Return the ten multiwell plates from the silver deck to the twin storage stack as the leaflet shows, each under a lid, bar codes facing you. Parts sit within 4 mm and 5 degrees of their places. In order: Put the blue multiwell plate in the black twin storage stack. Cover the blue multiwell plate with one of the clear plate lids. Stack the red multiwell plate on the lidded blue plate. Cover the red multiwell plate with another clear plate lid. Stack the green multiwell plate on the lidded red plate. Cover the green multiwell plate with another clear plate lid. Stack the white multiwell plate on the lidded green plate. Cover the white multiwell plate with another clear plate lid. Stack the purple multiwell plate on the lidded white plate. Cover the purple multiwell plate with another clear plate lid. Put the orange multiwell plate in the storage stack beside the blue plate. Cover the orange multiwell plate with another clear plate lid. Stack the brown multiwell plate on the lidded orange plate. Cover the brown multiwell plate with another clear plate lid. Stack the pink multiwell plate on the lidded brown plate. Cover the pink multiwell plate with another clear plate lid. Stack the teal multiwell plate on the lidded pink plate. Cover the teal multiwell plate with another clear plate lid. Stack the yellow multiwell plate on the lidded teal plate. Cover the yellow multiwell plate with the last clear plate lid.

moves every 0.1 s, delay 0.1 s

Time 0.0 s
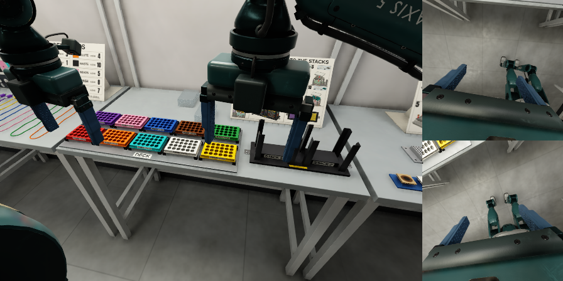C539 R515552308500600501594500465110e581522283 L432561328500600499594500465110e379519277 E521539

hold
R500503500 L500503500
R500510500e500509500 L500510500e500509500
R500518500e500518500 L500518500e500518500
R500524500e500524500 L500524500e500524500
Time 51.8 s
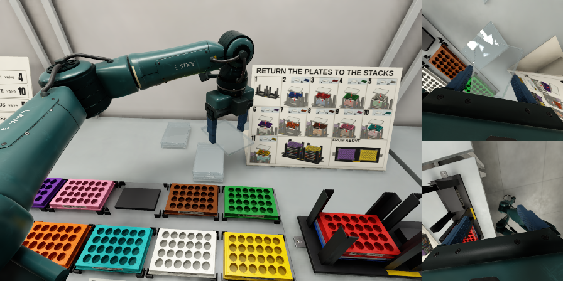C539 R608573256500600500496500400104e629541188 L515582355499600500581500558085e444538330 E521539

L541493462500482499500
L542495461500482499500
L542496461501481499500
L542496461501482500500
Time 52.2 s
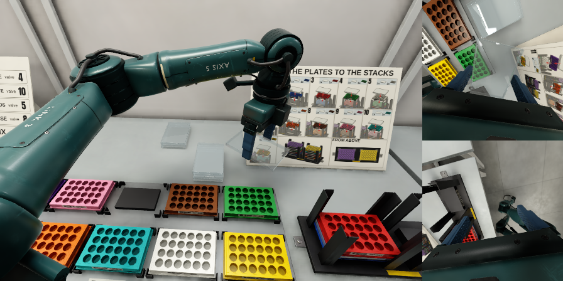C539 R608572256500600500496500400104e629541188 L532579338500600500563500577085e458536330 E521539

L542497462500482500500
L542498462500482499500
L542499462501482499500
L542499461501482499500
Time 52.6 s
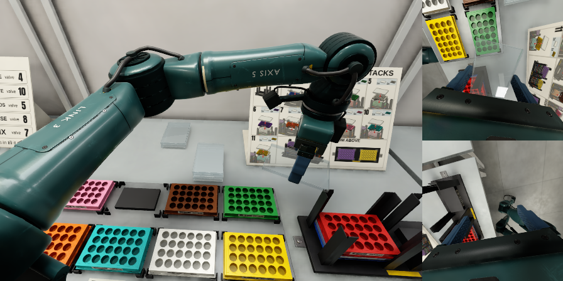C539 R608572256500600500496500400104e629541188 L550578322500600500541501591085e475534325 E521539

L541500462501482499500
L539500464501483499500
L533500470500486499500
L524500478500491499500
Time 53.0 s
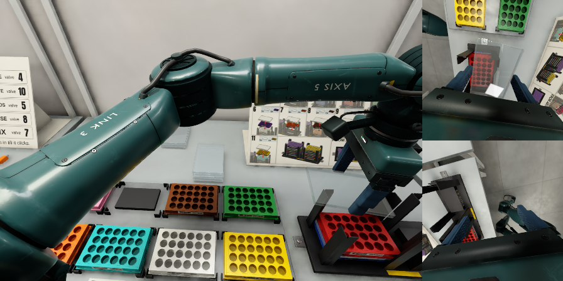C539 R608572256500600500496500400104e629541188 L569578304500600500513500599085e496532313 E521539

L515500487500494499500
L509500493
L505500496500499500500
hold
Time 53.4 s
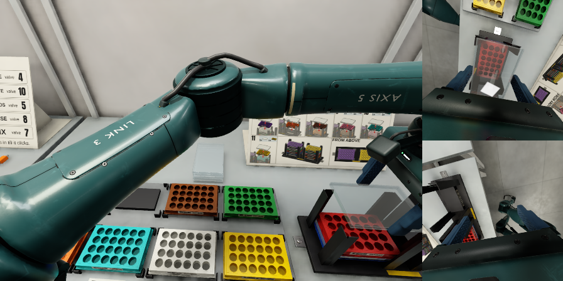C539 R608572256500600500496500400104e629541188 L575578299500600500505500600085e500532310 E521539

hold
hold
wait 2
L500505500
L499510500
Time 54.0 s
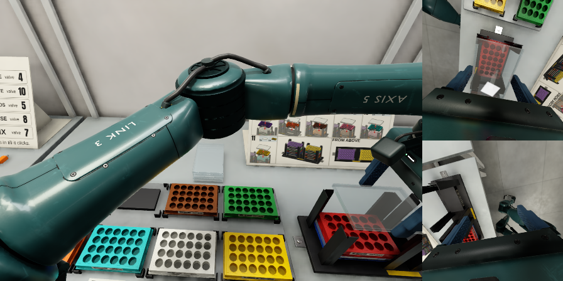C539 R608572256500600500496500400104e629541188 L575578298500600500505500600085e501532309 E521539

L499513500
L500513500
L500516500
L500521500
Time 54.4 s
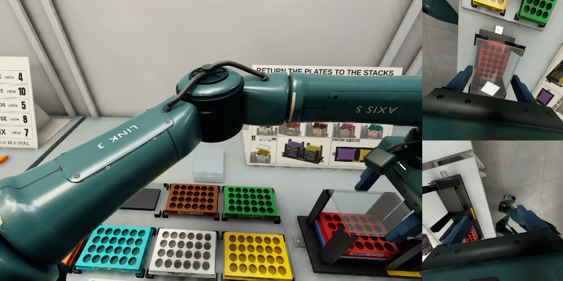C539 R608572256500600500496500400104e629541188 L575583298500600500505500600085e501535310 E521539

L500528500
L501532500
L500528499500501500500
L500520499
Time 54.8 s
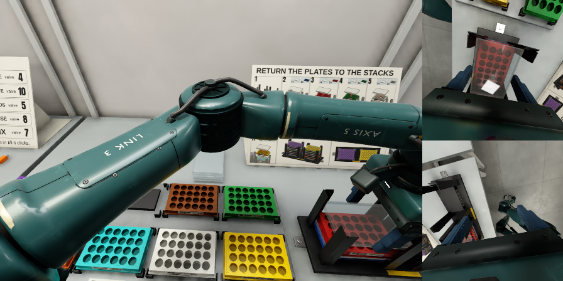C539 R608572256500600500496500400104e629541188 L575594298500600500505500600085e501540311 E521539

L500512500
L500507500
L500503500
L500503500
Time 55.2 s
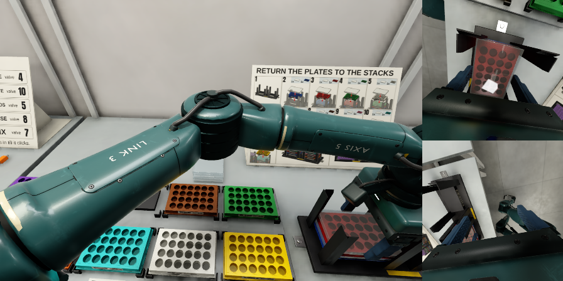C539 R608572256500600500496500400104e630542188 L575600298501600500506500600085e500543311 E521539

L500502500
hold
L500500500500500500500
hold
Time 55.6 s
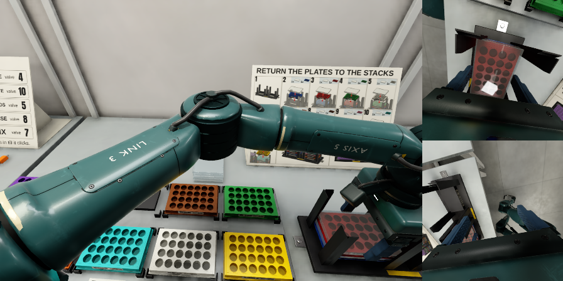C539 R608572256500600500496500400104e630542188 L575600298501600500506500600085e500544311 E521539

hold
hold
L500500500500500500519
hold
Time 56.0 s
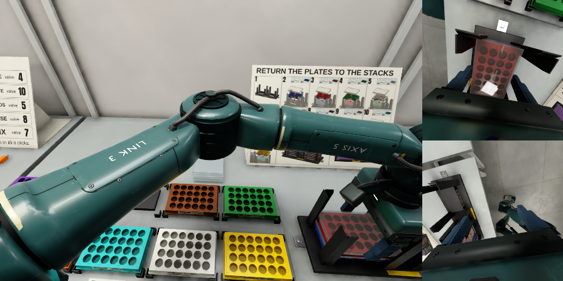C539 R608572256500600500496500400104e629541188 L575600298501600499506501600089e500543311 E521539

hold
hold
hold
L500491500501500501500
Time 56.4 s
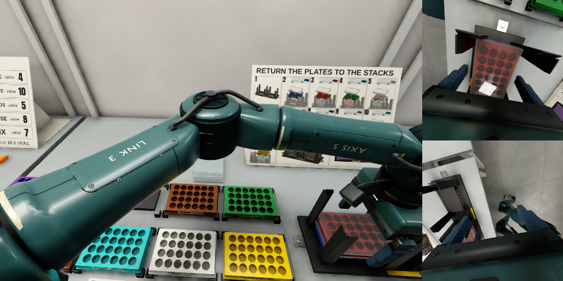C539 R608572256500600500496500400104e629541188 L575600298501600499506501600104e500544311 E521539

L500480501501501501500
R495500504 L497466503500504501500
R488500510 L493457506500508501500
R478500518 L486454513500511500500
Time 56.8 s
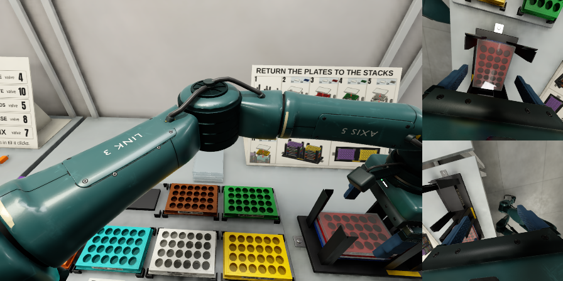C539 R607573257500600500496500400104e630541189 L574589299500600500510500600104e500539311 E521539

R469500524 L479456521500513500500
R464500528 L470464528499513501500
R464500530 L464474533499512501500
R464500530 L461484537499512500500
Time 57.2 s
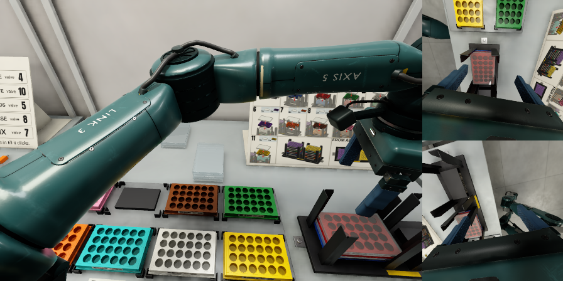C539 R594572267500600500496500400104e633538204 L564572308500600500528500596104e492530316 E521539

R464500530e497487550 L460491538500513500500
R464500530e493486551 L459497538500513501500e458494516
R464500530500500500500e489488551 L459500538499513501500e459494513
R464501529 L459500539499512501500
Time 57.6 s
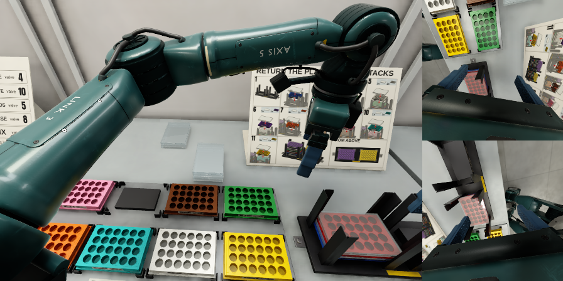C539 R579572280500600500496500400104e632533226 L547569324501600500545499589104e475528325 E521539

R464501530 L459501539499512501500
R464504529 L459501538500513501500
R464506529 L459502538500513500500
R464509529 L459502539499512500500
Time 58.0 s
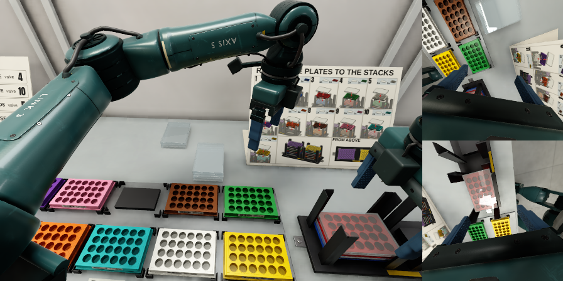C539 R564573292500600500496500400104e624529246 L530569341500600500561500579104e459528329 E521539

R465512529e475499537 L459502539499512501500
R466515528e474501534 L460502539500513501500
R467516527501501500500e472502532 L460503538500513500500
R467518527 L459504539499513500500
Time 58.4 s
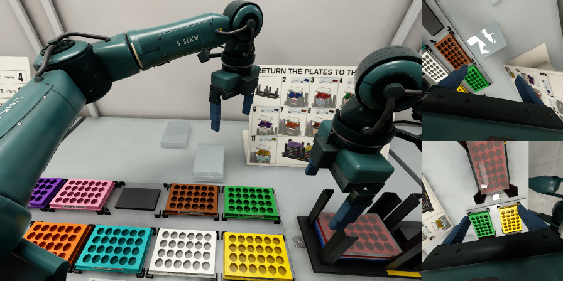C539 R547580306500600500495500400104e610530267 L510571360500600500576500565104e443531330 E521539

R468520527 L459504539499513500500
R469522526 L459503539500512500500
R470523525 L460503538500512500500
R474521522 L460503539500513500500
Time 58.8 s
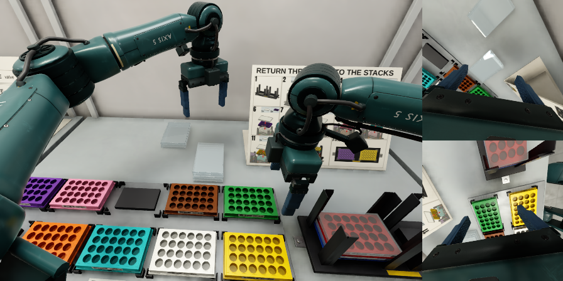C539 R534589317500600500495500400104e597534278 L493572377501600500587500550104e436533329 E521539

R479518518 L460503539500513500500
R486513513 L461503537500512500500
R490509508 L464502534500512500500
R494505505 L473502527500510500500
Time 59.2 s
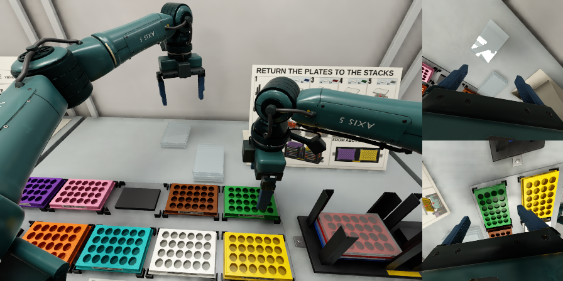C539 R527595323500600500495500400104e590537282 L476574392501600499594499534104e438533329 E521539

R496504503 L482501519501506501500
L489500512501503501500
L494499508501502500500
hold
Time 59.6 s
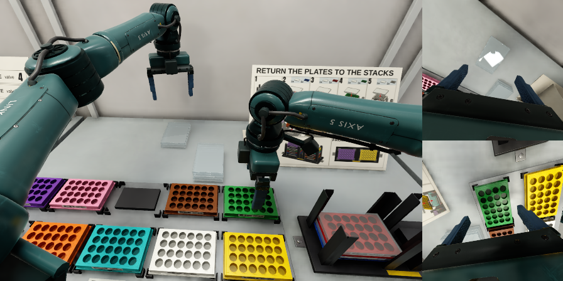C539 R526596324500600500495500400104e588538283 L470574398500600500596500527104e442532330 E521539

R500500501 L500500501
hold
R500500500
hold
hold
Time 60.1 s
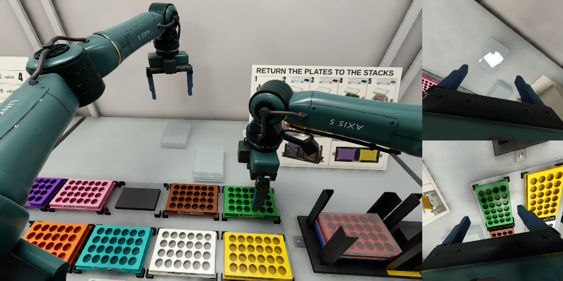C539 R526596324500600500495500400104e588538283 L470574399500600500596500527104e442532330 E521539

R498511497
R497522494
R497527494
R498523496
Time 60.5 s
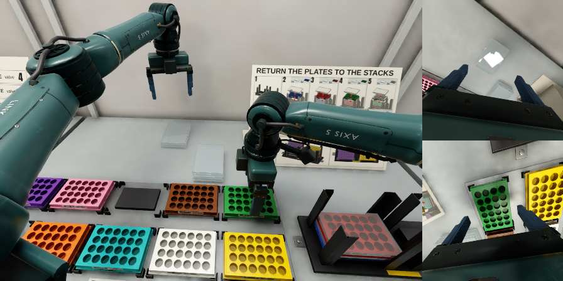C539 R525601322500600500495500400104e588540283 L470574399500600500596500527104e442532330 E521539

R499518498
R500511499
R500505500
R500502500
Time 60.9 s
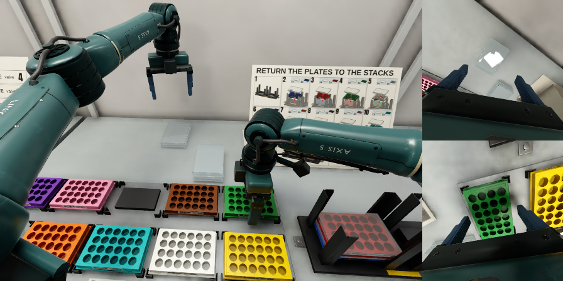C539 R525608321500600500495500400104e588544283 L470574399500600500596500527104e442532330 E521539

hold
hold
R500499500500500499466
hold
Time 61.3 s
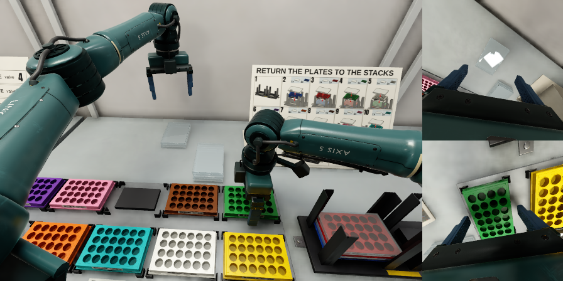C539 R525608322500600500495500400104e588544283 L470574399500600500596500527104e442532330 E521539

R500500500
hold
hold
hold
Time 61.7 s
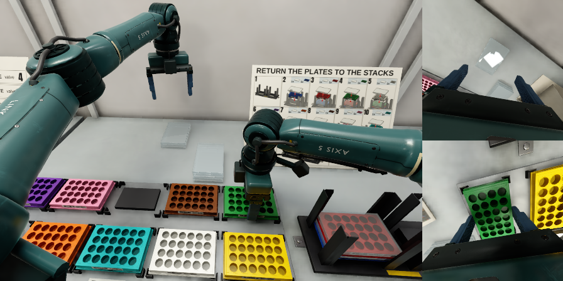C539 R525608322501600500495500400080e588544284 L470574399500600500596500527104e442532330 E521539

R500499500 L500502500500501500500
R500489500 L500510500499505500500
R501477499 L500520500499509500500
R507464497 L500530500500513500500
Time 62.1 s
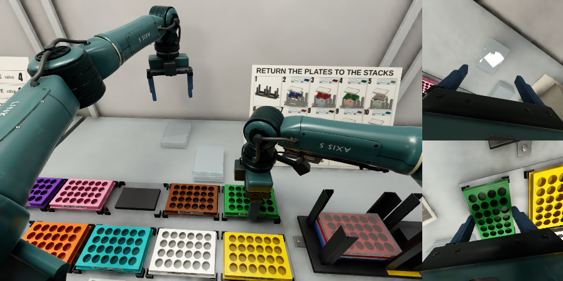C539 R525605322501600500495500400080e588543283 L470577399500600500597500523104e442533330 E521539

R514455494 L500535500500516500500
R521453490 L499534500500516500500
R527456488 L500530500500514500500
R533462485 L500522500500510500500
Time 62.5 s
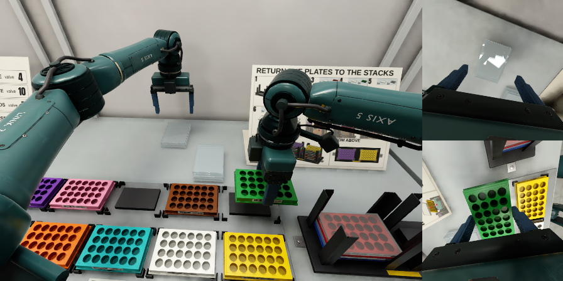C539 R533585318500600501495501400080e596532278 L470592399500600500600500499104e439541330 E521539

R537467483 L500514500500506500500
R542477480 L500508500500503500500
R546485479499500500500 L500505500
R548494478e536499462 L500503500
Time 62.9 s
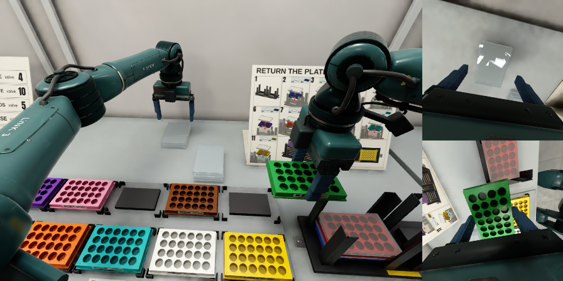C539 R550575310500600501495501400080e610529266 L470597399500600500600500493104e439543330 E521539

R548499478
R545503479
R539505482
R529505487
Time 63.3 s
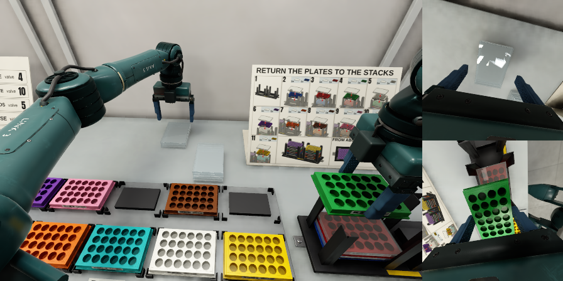C539 R567575302500600500495500400080e620530254 L470597399500600500600500493104e439543330 E521539

R519504491500500500500
R511503495
R507503497
hold
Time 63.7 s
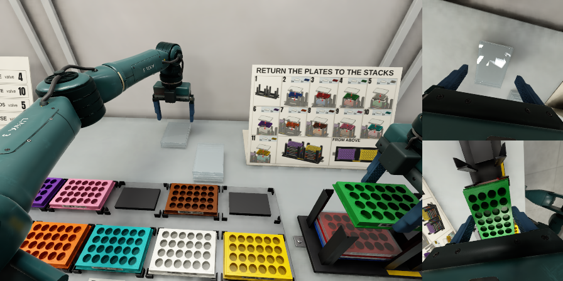C539 R575576298500600500495500400080e626532245 L470597399500600500600500493104e439543330 E521539

hold
hold
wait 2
R498504500 L500505499
R496508500 L499511497
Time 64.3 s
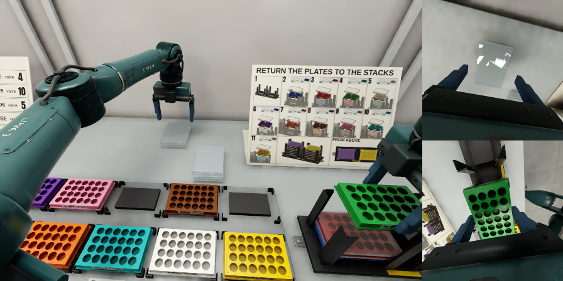C539 R575577298500600500495500400080e626532244 L470597399500600500600500493104e439543330 E521539

R496510501 L499517496
R497509501 L499519496500499500500
R499508500 L500518497
R500508500 L500515498
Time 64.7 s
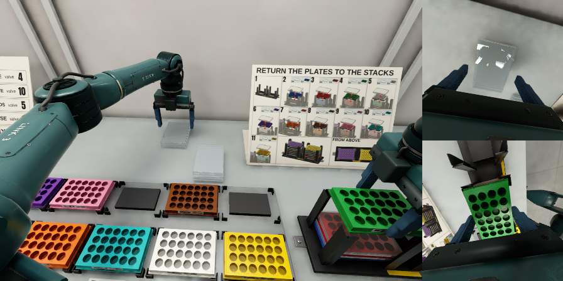C539 R574581298500600500495500400080e626534245 L470604397500600500600500494104e436547330 E521539

R500511500 L500512499
R500515500 L500509499
R500522500 L500506500
R500528499e502509498 L500504500
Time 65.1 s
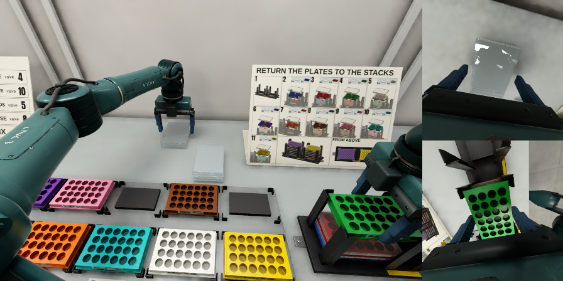C539 R574586298500600500495500400080e626536245 L470608397500600500600500494104e436548329 E521539

R501525500 L500503500
R500518500
R500512500
R500508500
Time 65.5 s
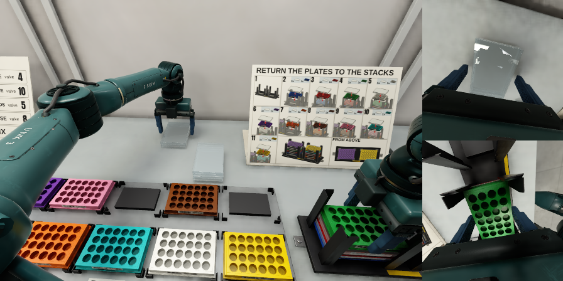C539 R574596298500600500495500400080e626540245 L470609397500600500600500494104e436549329 E521539

R500503500
hold
hold
R500501500500500501524 L500500500500500500472
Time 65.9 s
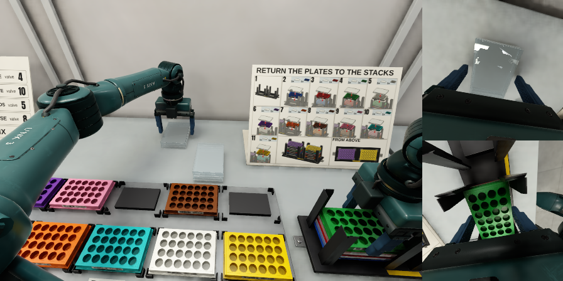C539 R574597298501600500495500400080e626540245 L470609397500600500600500494104e436549329 E521539

hold
hold
hold
hold
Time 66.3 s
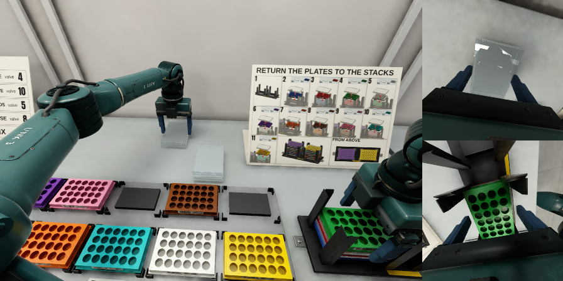C539 R574597298500600500495500400104e626541245 L470609397500600500600500494085e436549329 E521539

hold
R500494499 L500493500
R500483499 L501481499500499500500
R504470494 L506472494500496500500
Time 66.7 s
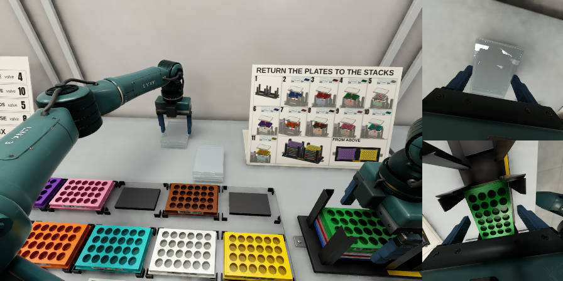C539 R574595298500600500495500400104e626540245 L470607397500600500600500494085e436549329 E521539

R512461486 L514470486500491500500
R520461476 L525473476500487500500
R526468468 L534478468500484500500
R531477462 L539483463500483500500
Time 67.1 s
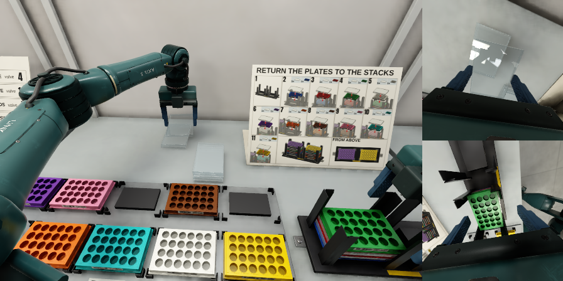C539 R580580291500600501495501400104e629535238 L477596389500600500600500508085e433544329 E521539

R533485459 L540485462500482500500
R535491458 L541486462500482500500e507490501
R535495458 L541486462500482500500e511492502
R534497458 L541486463501482500500e514494502
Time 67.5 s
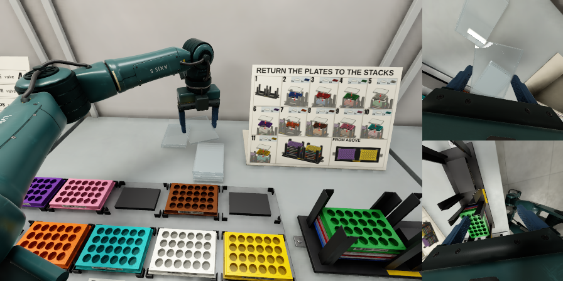C539 R594575274500600501495501400104e633536216 L495589373500600500594500534085e433541329 E521539

R531498461 L540486463500482500500e518492502
R526500468 L540487462500482500500e521492502
R519500478 L541486462501482500500
R512500487 L542489462501483500500
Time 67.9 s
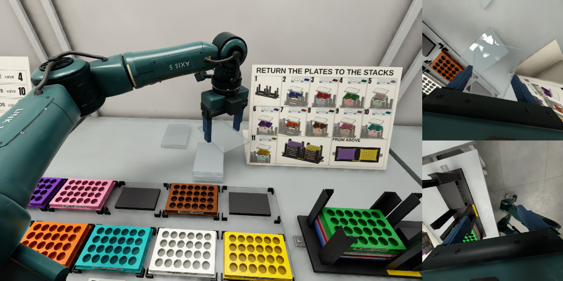C539 R605574259500600501495501400104e631541193 L512583357500600500582500557085e440537330 E521539

R507500492 L542491463500483499500
R504500496 L542492462500482499500
R501500498 L542493461501482499500
L542495461501482500500
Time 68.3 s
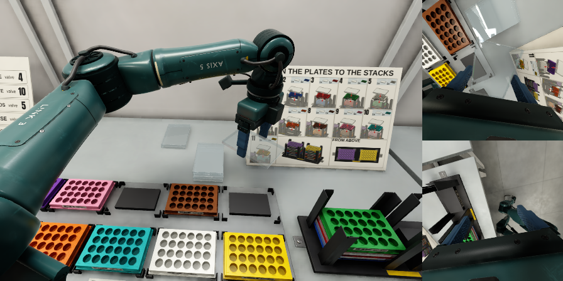C539 R608574256500600500495500400104e629542188 L530579341500600500565500576085e454535330 E521539

L542496462500482500500
L542497462500482499500
L542498462501482499500
L542498461501482499500
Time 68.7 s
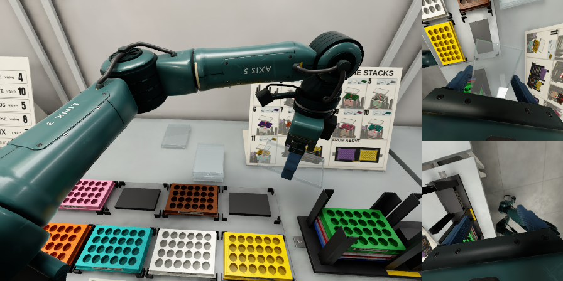C539 R608574256500600500495500400104e629542188 L547578324500600500543500590085e470533327 E521539

L542499461501483499500
L541500462501483499500
L540500464500484500500
L534500470500486499500
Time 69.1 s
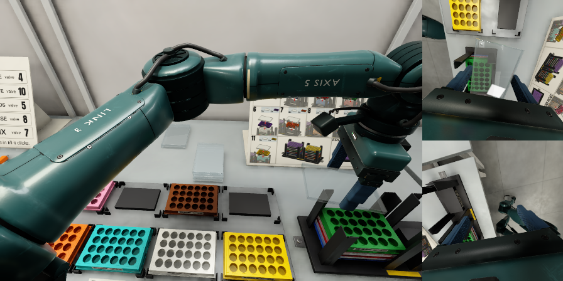C539 R608574256500600500495500400104e629542188 L565578307500600500519500598085e488531319 E521539

L524500478501490499500
L514500487501494499500
L508500493500497500500
L505500496
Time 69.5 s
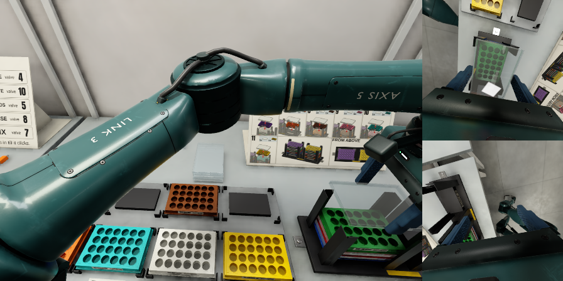C539 R608574256500600500495500400104e629542188 L574578299500600500506500600085e500531310 E521539

hold
hold
hold
hold
hold
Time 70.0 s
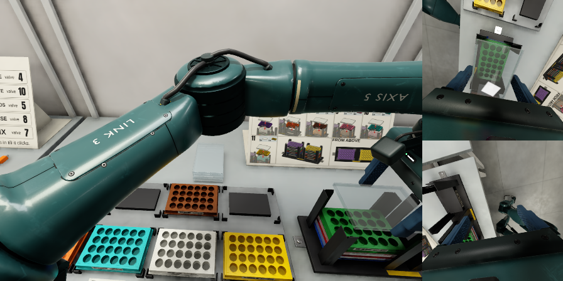C539 R608574256500600500495500400104e629542188 L575578298500600500506500600085e501531309 E521539

L499506500
L498512500
L499514500
L500515500500501500500
L500521500
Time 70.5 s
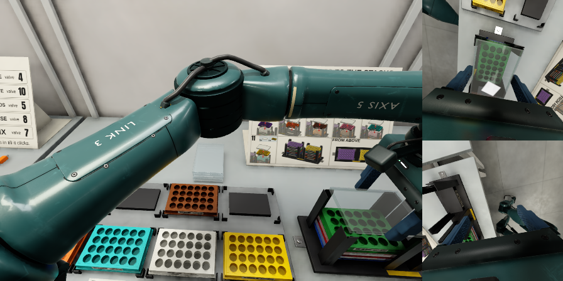C539 R608574256500600500495500400104e629542188 L575581298500600500506500600085e500533310 E521539

L500526500
L500526500
L500522500
L500516500
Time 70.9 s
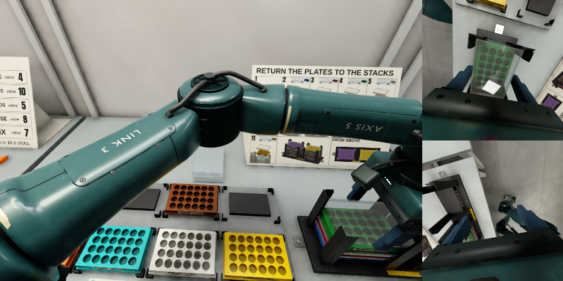C539 R608574256500600500495500400104e629542188 L575592298500600500506500600085e500539311 E521539

L500510500
hold
L500502500500500500500
hold
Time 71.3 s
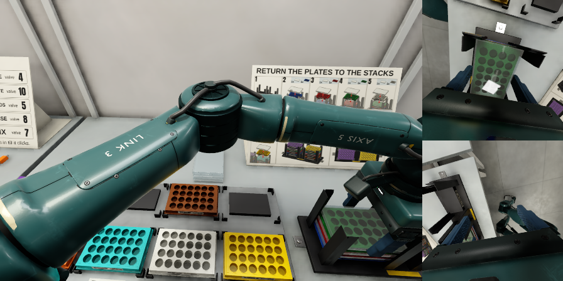C539 R608574256500600500495500400104e629542188 L575596298501600500506500600085e500540311 E521539

hold
L500501501500500501519
hold
hold
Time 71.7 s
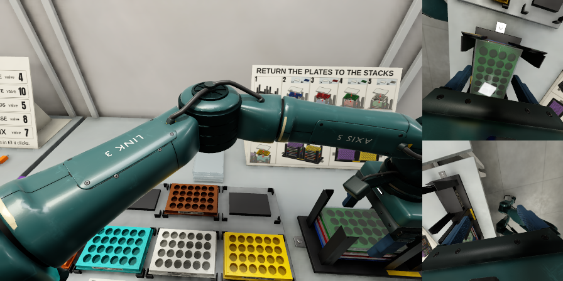C539 R608574256500600500495500400104e629542188 L575596298500600500506500600097e500540311 E521539

hold
L499498500
L499489500
R499500501 L498477501500501500500
